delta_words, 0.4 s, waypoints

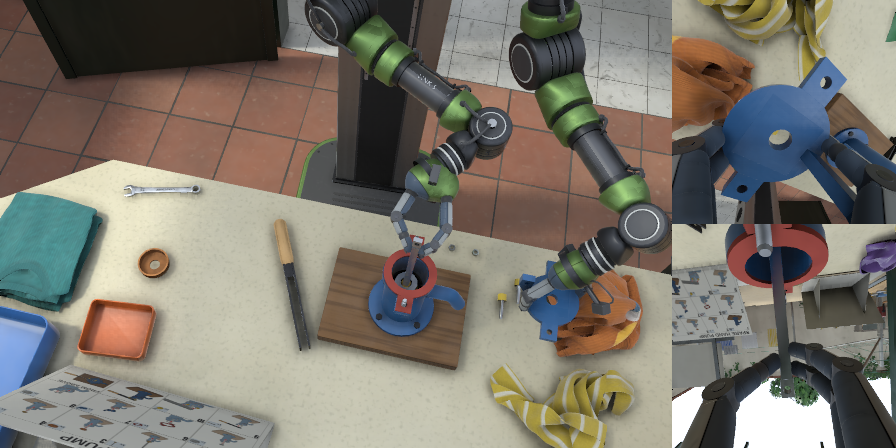R 141 987 470, -27 27 -92, 96 0 -28, 6, tips 0 -11 144, 12 12 146, -12 12 146. L 388 1117 424, -18 98 -8, -92 -20 -33, 66, tips 0 43 143, 12 -41 145, -12 -39 145. Camera 1277, 1 89 46, 100 -1 0

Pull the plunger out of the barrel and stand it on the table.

R up 100 tipaway 0 close 6t500522488i500479490m500481491 L right 1 up 1 near 1 tipnear 1 close 15t500471493i500521498m500515499
